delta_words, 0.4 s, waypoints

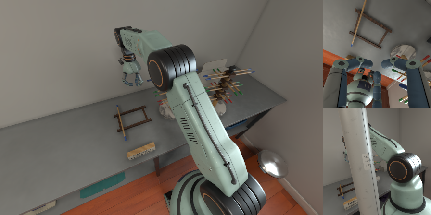R -154 456 553, 3 100 -9, 93 1 36, 23, tips 0 -20 132, 17 9 132, -17 10 132. Base. Head -22 50. Camera 766, 0 77 64, 100 0 0

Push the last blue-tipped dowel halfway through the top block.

R left 79 down 120 near 28 tipaway 3 ccw 1 tipleft 1 open 1t500500500i500500500m500500500 B500500500
